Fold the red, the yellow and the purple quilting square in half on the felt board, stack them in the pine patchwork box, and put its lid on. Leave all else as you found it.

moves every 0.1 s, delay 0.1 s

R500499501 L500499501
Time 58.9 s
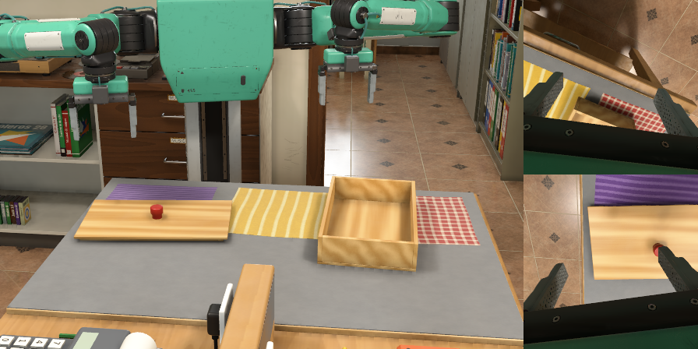C522 R418632629500600500599500514110e348590690 L556629685500600500599500514110e623587747

B502503498
B507510494
B514519488
B520529482
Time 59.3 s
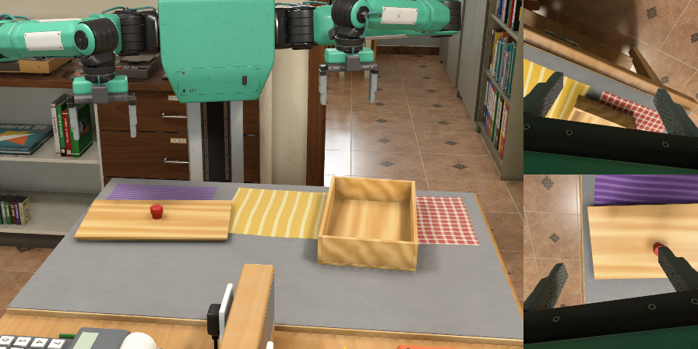C522 R418631629501600500599499513110e349590690 L557628683500600500599500513110e625587745

B526537477
B531543473
B535548470
B537551467
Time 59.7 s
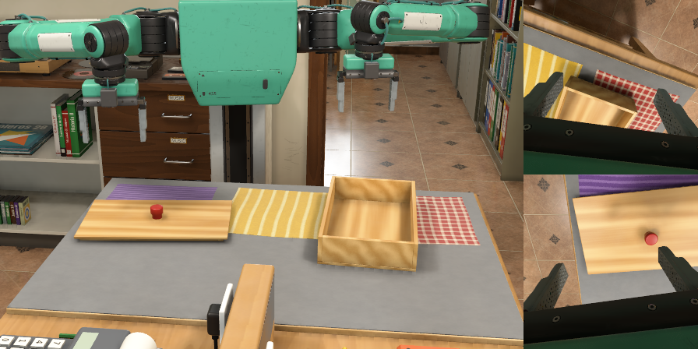C522 R425632623500600500600500505110e359590689 L567628666500600500600500506110e638587726

B538552467
B538552467
B536549469
B532545471
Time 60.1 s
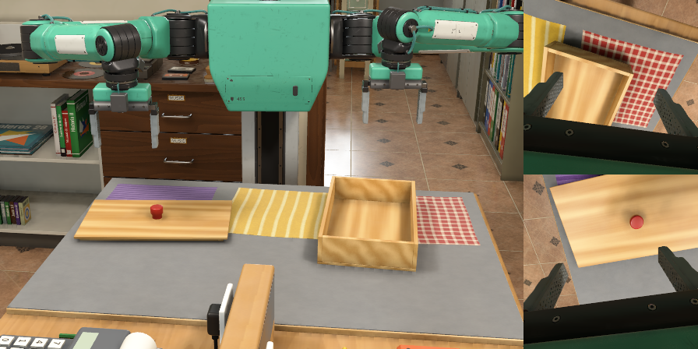C522 R433632614500600500600500495110e373590687 L578629643500600500600500495110e654587695

B528539475
B523532480
B517524485
B510514491
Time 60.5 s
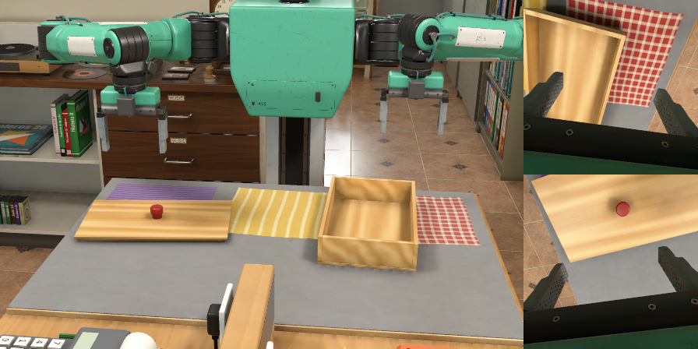C522 R438632607500600500599500488110e384590684 L585629626500600500599500488110e665587671

hold
hold
hold
hold
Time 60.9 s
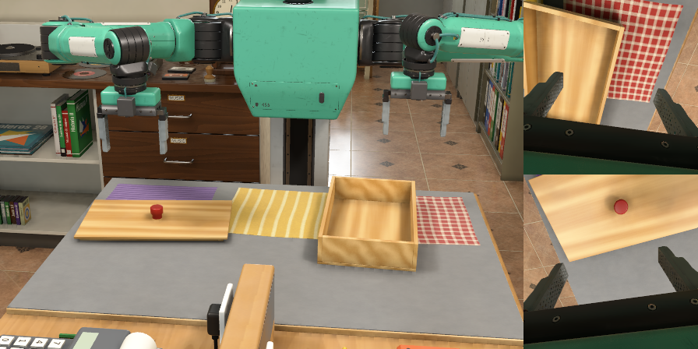C522 R437631607501600500599499487110e386590683 L585628624500600500599500487110e667587666

hold
R504509503500502500489 L482510493500501500488
R506519508500503500478 L463519488500501500476
R506524508500504500500 L456524484500501500500
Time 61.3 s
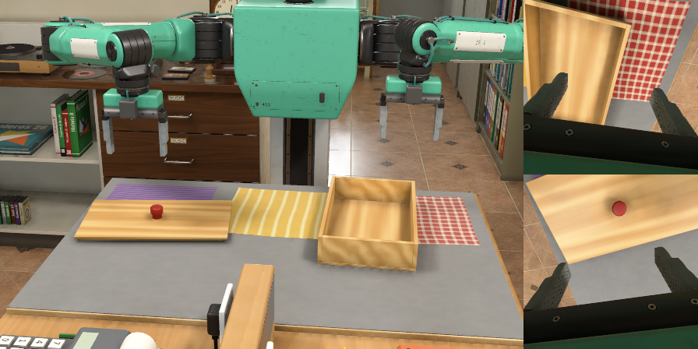C522 R439634607500600500599500485091e386590683 L580631622500600500599500487089e664587663

R506524508500504500489 L457524484500501500488
R508522509500504500500 L458523485499502500500e464503469
R508522509500504500489 L458522485499502501488
R508522508500504500500 L458522485
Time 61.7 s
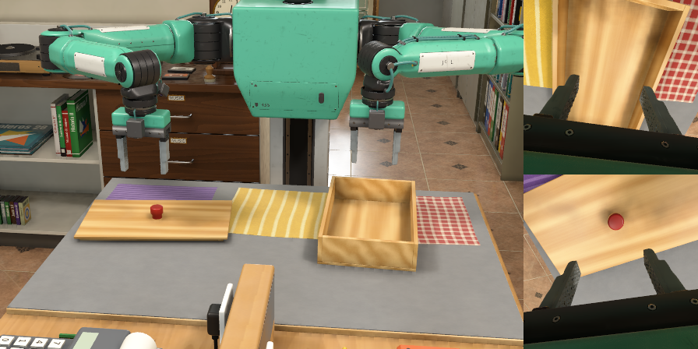C522 R442645610500600500598500479068e385595684 L561642614500600500599500484064e649589648

R508523508500504500489 L458523484500501500488
R508523508500504500500 L458524484
R507521508500503500500 L461522486499501500500
R505512505 L476513492499501501500
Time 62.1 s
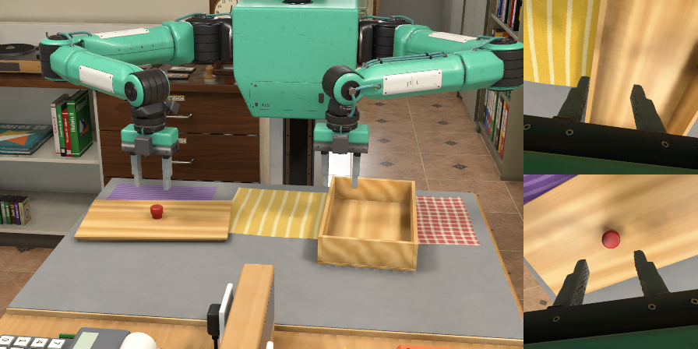C522 R445656614500600501596500473055e385599684 L542653607501600501599499483050e632594637

L493503498
R502498502
hold
hold
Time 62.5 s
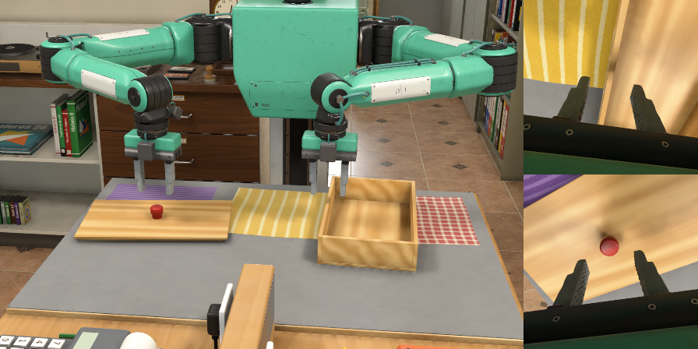C522 R446657614500600500596500473055e384601684 L538655606500600500598500483050e626596635

hold
L500498501
hold
hold
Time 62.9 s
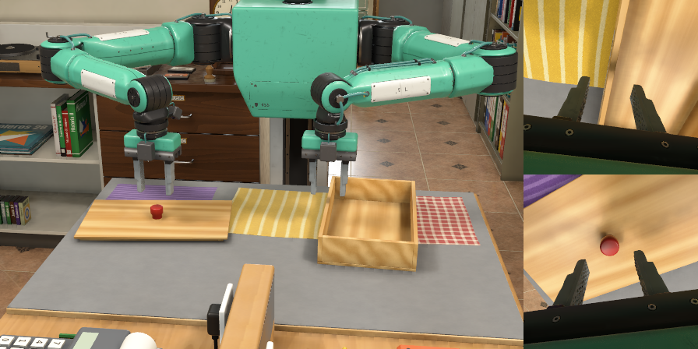C522 R446658614500600500596500473055e384601684 L538655606500600500598500483050e626596635

L501499501
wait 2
R500510501 L501513501e498504499
R500520501500501500497 L501527501e499511499
R500524501 L501531501e497516498
R501522501500500500495 L501528500500500500492e497513498
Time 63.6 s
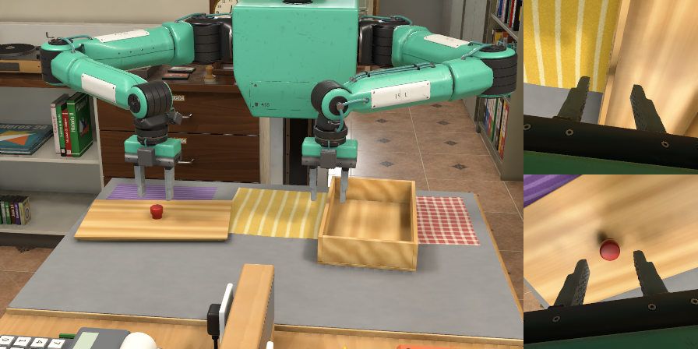C522 R446662614500600501596500472052e384602684 L538661606500600500598500483050e626598634

R501518501e502509498 L501523501e497512499
R500513501e501504499 L501517501
R501506501 L500508501
hold
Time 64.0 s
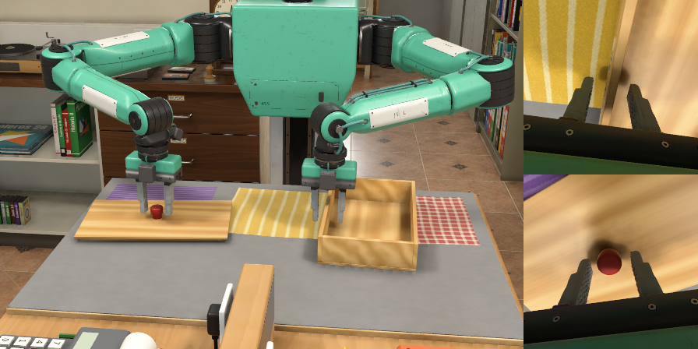C522 R446670614500600501596500472047e385605684 L539671605500600501598500483042e626602634

L501499501
R500499501499500500460 L501499501500500500460
R500499501499500500460 L501499501500500500460
R500499501500500500460 L500499501500500500472
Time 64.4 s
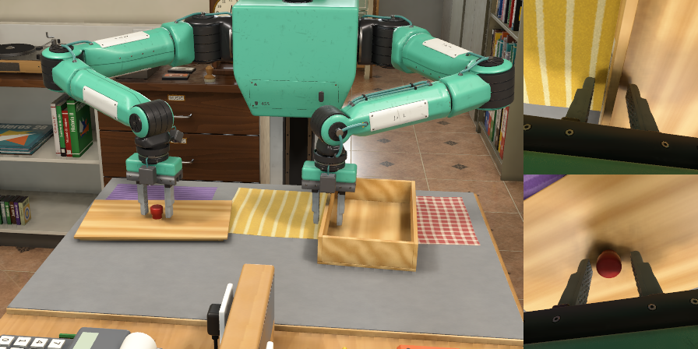C522 R446671614500600500596500472044e385605684 L539672606500600501598500483028e626603634

R501499501500500501473
hold
R501499501500500500500
hold
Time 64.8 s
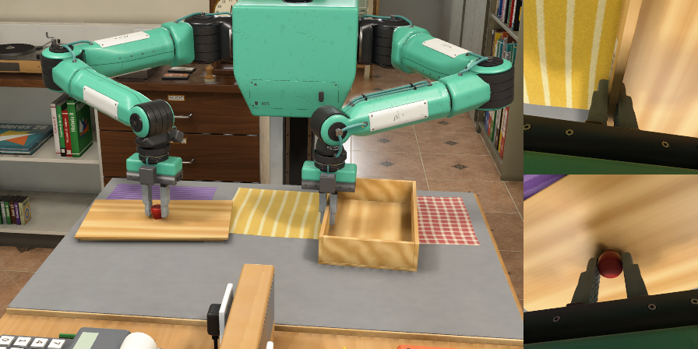C522 R446671615500600500596500472027e385605684 L538672606500600501598500483008e625603634

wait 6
R501498501
hold
hold
R499488495 L498489499499506500500
R498480489500501500500 L495481497499512500500
R498484483 L492484496500516500500
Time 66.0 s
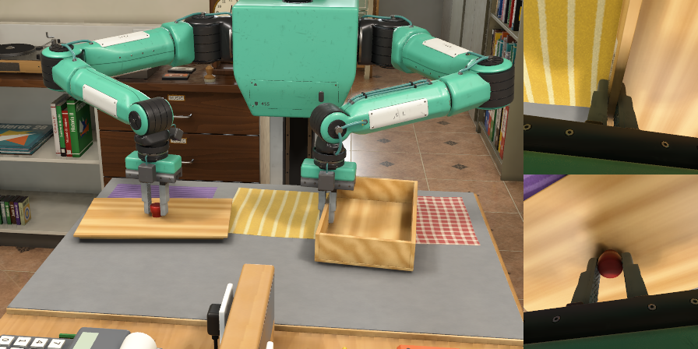C522 R446668613500600500596500472027e385605684 L538669605499600500597501476008e625603634

R497493481500501500500 L491492495500519499500
R496497479 L491496493499520499500
R496498479499502500500 L491497493499520499500
R497498480 L493498493499520499500
